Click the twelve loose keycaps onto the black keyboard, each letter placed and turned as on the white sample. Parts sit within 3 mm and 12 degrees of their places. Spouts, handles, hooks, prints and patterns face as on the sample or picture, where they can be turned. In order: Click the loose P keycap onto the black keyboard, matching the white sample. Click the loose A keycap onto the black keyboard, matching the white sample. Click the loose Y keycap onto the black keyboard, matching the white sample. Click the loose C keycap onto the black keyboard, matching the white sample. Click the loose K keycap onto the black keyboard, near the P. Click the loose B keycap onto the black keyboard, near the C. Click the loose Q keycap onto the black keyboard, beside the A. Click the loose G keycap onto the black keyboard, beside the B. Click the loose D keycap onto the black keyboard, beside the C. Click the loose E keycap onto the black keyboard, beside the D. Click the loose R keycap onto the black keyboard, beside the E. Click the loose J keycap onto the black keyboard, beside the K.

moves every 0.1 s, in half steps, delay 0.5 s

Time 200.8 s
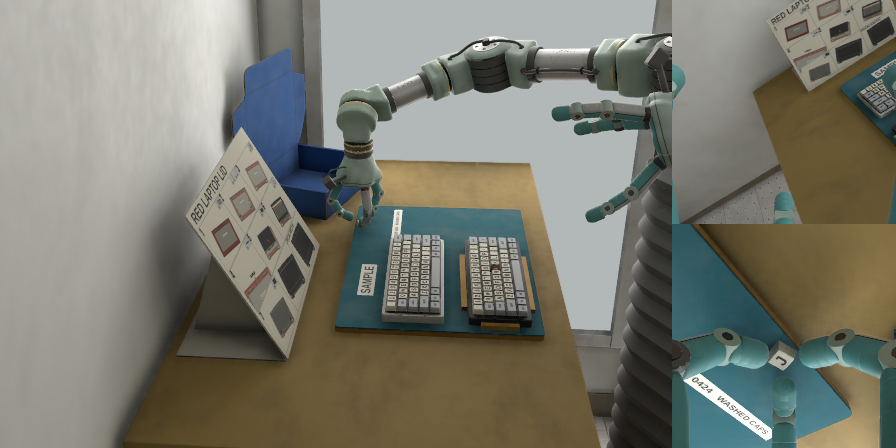C526 R509699659501600500473500596026t500480632i518510633m482511633e576619666 L576604507412537528529495596142t500582647i571459647m429459647e660599430

R504496500t500499501i495497500m505497500
Rt500499500i498499499m501499499
Rt500502498i496498496m504498496
R506494496500502502500t500505496i493497493m506497494
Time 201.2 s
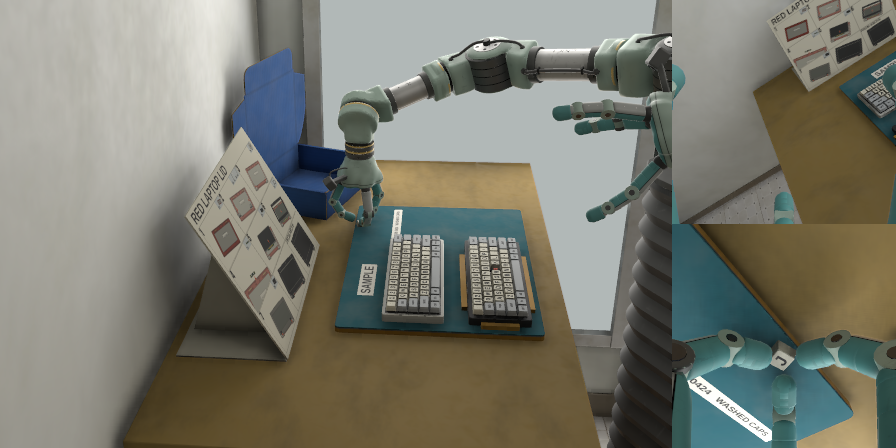C526 R509700659500600500473500596021t500482632i516509633m484509633e576619667 L576604507411537528529495596142t500582647i571459647m429459647e660599430

R514476488502508508500t500504497i494497495m506497496
R526456478504520516500
R544446460504534526500
R562446444504548530500
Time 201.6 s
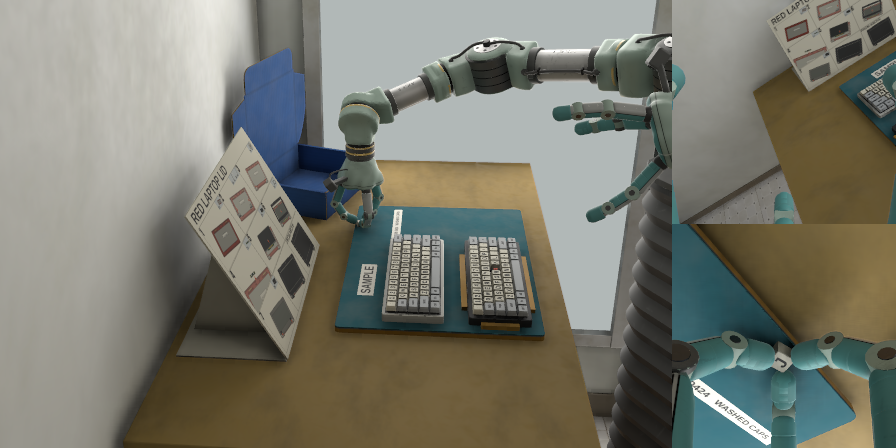C526 R509701660500600500474500596014t500484633i513507634m487507634e576619667 L576604507411537528529495596142t500582647i571459647m429459647e660599430

R573454429498558534500
R581464419492566534500
R587474413486570532500t500505497i493496495
R595482403478576528500m506496495
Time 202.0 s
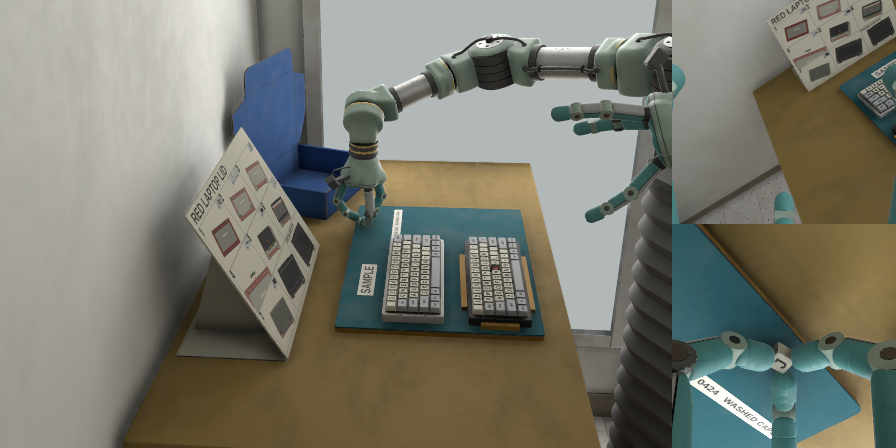C526 R511698658497600501478498598015t500484632i513507633m487507632e579617671 L575604507412537528529495596142t500582647i571459647m429459647e660599430

R603488397470582524500
R609494391464590516500
R613496387460594504500
R615498383458596490500
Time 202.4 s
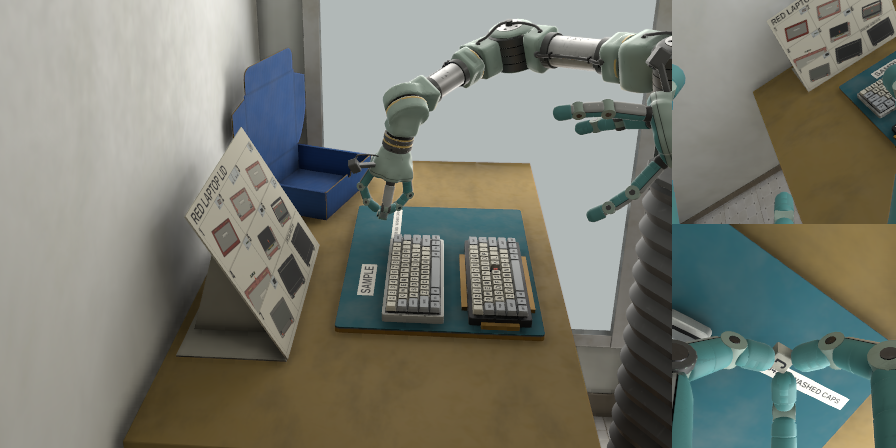C526 R519691649481598506505495600015t500484632i513507633m487507632e590613682 L576604507411537528529495596142t500582647i571459647m429459647e660599430

R617502381460598476500
R611506387468596466500e438536432
R601512395478590458500e433536422
R581514415488574460500e443536426
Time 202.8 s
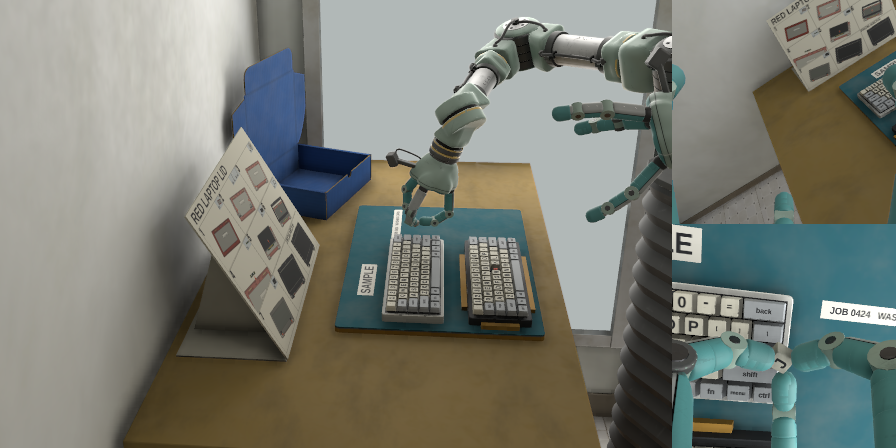C526 R537688630466594505554515583014t500484632i513507633m487507632e593614685 L576604507412537528529495596142t500582647i571459647m429459647e660599430

R558516440496554466500
R536514464500532476500
R518508484502516486500
hold
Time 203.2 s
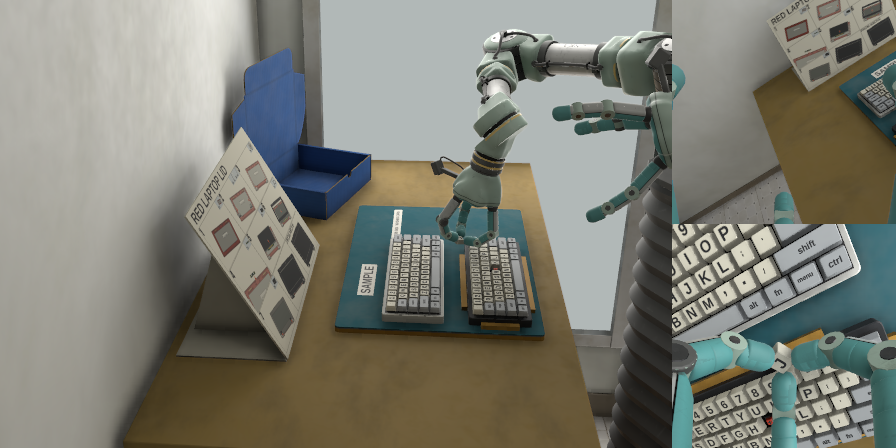C526 R554689612474596500587524542014t500484632i513507633m487507632e585619677 L576604507412537528529495596142t500582647i571459647m429459647e660599430

hold
hold
hold
R502502500
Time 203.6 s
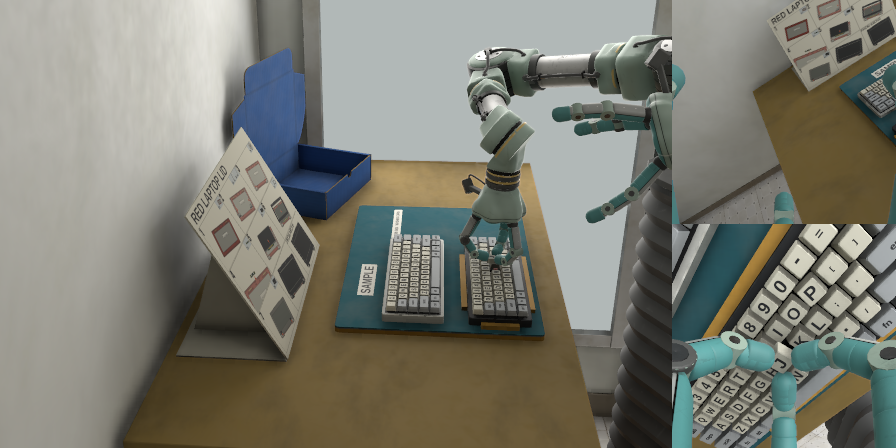C526 R568692597497600500600503499014t500484632i513507633m487507632e577625667 L576604507412537528529495596142t500582647i571459647m429459647e660599430

R504508500498498500500
R504510500
R502508500
R502504500
hold
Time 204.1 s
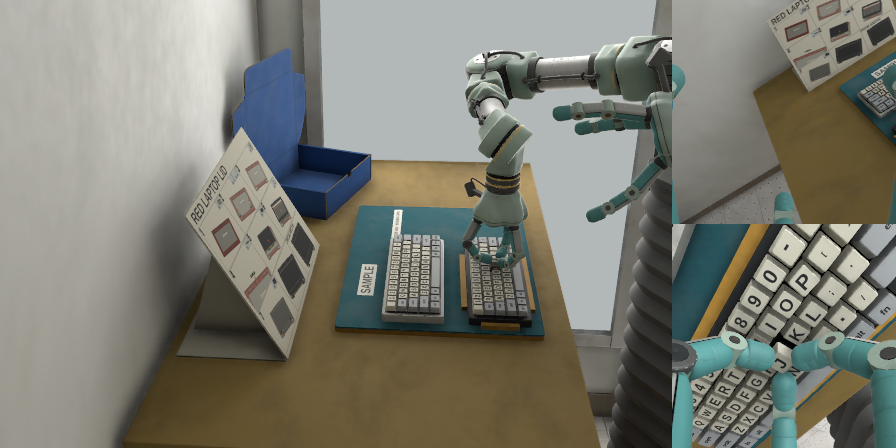C526 R569693597500600501600500497014t500484632i513507633m487507632e576625665 L576604507411537528529495596142t500582647i571459647m429459647e660599430

hold
Rm506495496
hold
Rt500504497i495497496m504496497
